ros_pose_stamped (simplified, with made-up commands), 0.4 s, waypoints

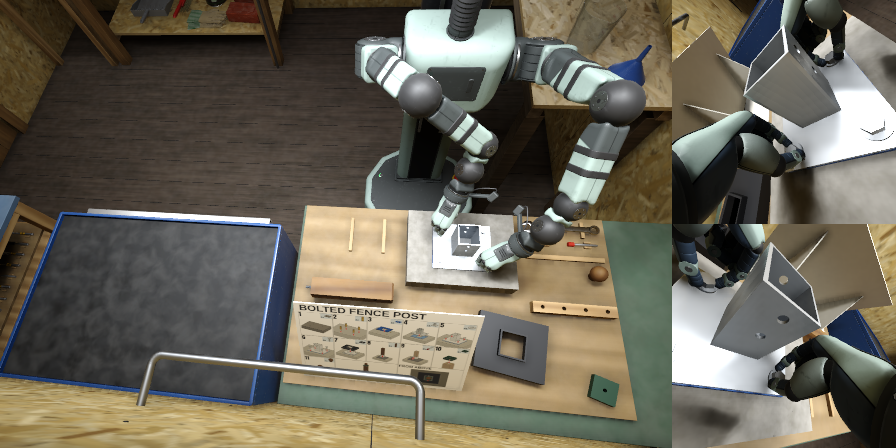R 459 10 92, 0 0 -100, 86 -50 0, 3, tips 11 29 104, 15 53 105, 5 38 54, -9 36 47. L 551 125 92, -1 -1 -100, -44 90 0, 4, tips 20 -29 104, 14 -52 105, 5 -38 54, -8 -35 48. Base. Camera 889 -161 1136, -38 -12 -92, -10 99 -9
right_pose: {position: {x: 0.4586, y: 0.0102, z: 0.0924}, orientation: {x: -0.867, y: -0.498, z: -0.002, w: 0.001}}
right_gripper: {position: 0.0034}
right_thumb: {thumb_x: 0.0109, thumb_y: 0.0292, thumb_z: 0.1042}
right_index: {index_x: 0.0146, index_y: 0.0526, index_z: 0.1048}
right_middle: {middle_x: 0.0054, middle_y: 0.0377, middle_z: 0.0541}
right_ring: {ring_x: -0.0086, ring_y: 0.0362, ring_z: 0.0474}
left_pose: {position: {x: 0.5508, y: 0.1246, z: 0.0921}, orientation: {x: 0.226, y: -0.974, z: 0.003, w: 0.003}}
left_gripper: {position: 0.0036}
left_thumb: {thumb_x: 0.0203, thumb_y: -0.0287, thumb_z: 0.1038}
left_index: {index_x: 0.0135, index_y: -0.0522, index_z: 0.1046}
left_middle: {middle_x: 0.0051, middle_y: -0.0377, middle_z: 0.0536}
left_ring: {ring_x: -0.0085, ring_y: -0.0354, ring_z: 0.0480}
base: {forward: 0.0000, left: 0.0000, turn_left: 0.000}

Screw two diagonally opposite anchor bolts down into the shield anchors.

right_pose: {position: {x: 0.4582, y: 0.0057, z: 0.0914}, orientation: {x: -0.871, y: -0.491, z: 0.000, w: -0.002}}
right_gripper: {position: 0.0000}
right_thumb: {thumb_x: 0.0119, thumb_y: 0.0301, thumb_z: 0.1038}
right_index: {index_x: 0.0146, index_y: 0.0520, index_z: 0.1045}
right_middle: {middle_x: 0.0054, middle_y: 0.0377, middle_z: 0.0540}
right_ring: {ring_x: -0.0085, ring_y: 0.0363, ring_z: 0.0473}
left_pose: {position: {x: 0.5519, y: 0.1253, z: 0.0913}, orientation: {x: 0.223, y: -0.975, z: 0.002, w: 0.002}}
left_gripper: {position: 0.0000}
left_thumb: {thumb_x: 0.0133, thumb_y: -0.0320, thumb_z: 0.1024}
left_index: {index_x: 0.0139, index_y: -0.0484, index_z: 0.1031}
left_middle: {middle_x: 0.0051, middle_y: -0.0374, middle_z: 0.0563}
left_ring: {ring_x: -0.0085, ring_y: -0.0349, ring_z: 0.0501}
base: {forward: -0.0001, left: -0.0001, turn_left: 0.000}
